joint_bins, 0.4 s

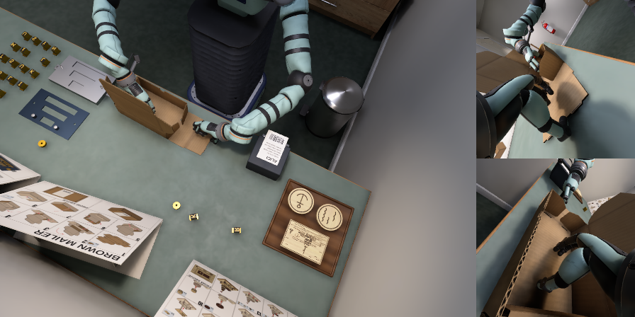R joints 69 39 -50 78 101 -71 -8, 591 -59 14, 1 1 -100, 34 94 1, 63, tips 13 1 104, 18 77 105, 4 77 105. L joints 54 47 -31 74 125 -81 -54, 591 187 8, 19 -21 -96, 1 98 -22, 33, tips 12 -8 92, 13 -69 92, 5 -37 62. Torso joints 175. Base. Camera 977 441 1022, -34 -9 -93, -46 88 8

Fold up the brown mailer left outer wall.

128 128 128 128 128 128 128 191 128 128 128 128 128 128 128 128 128 111 133 135 155 93 167 138 90 128 128 127 128 128 128 128 128 128 128 128 128 128
